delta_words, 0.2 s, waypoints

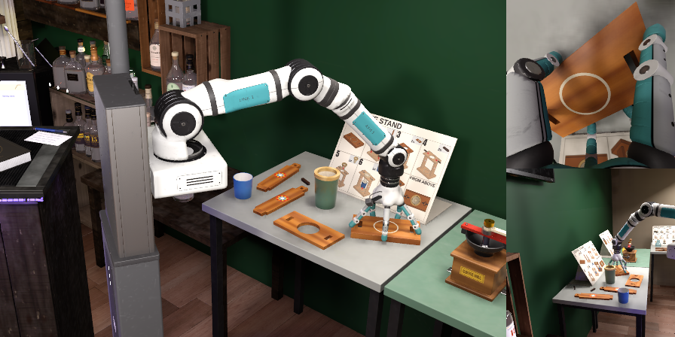R 434 1088 1846, 0 100 0, 20 0 98, 128, tips 0 -77 146, 104 -34 137, 39 58 147, -39 58 147, -104 -34 136. Base. Camera 1110, 0 43 90, 100 -1 0

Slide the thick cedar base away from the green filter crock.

R down 1 tipaway 0 open 8t500496500i502500499m505505500r495505500l499500499
